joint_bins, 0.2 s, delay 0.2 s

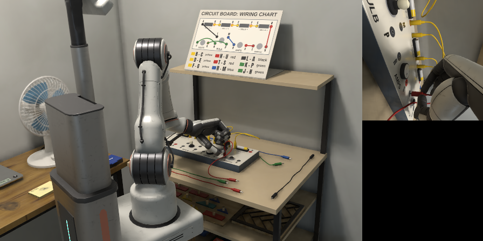R joints -46 15 132 -111 69 68, 539 153 815, 33 -70 -63, 94 31 15, 0, tips 25 53 154, 26 81 156, 9 62 104, -14 57 93, -30 56 84. Torso joints 380. Camera -537 -967 1519, 56 75 -34, 79 -61 -5

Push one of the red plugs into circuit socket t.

128 129 128 127 128 130 0 128 129 128 128 128 128 128 128 126 128 128 126 128 128 126 128
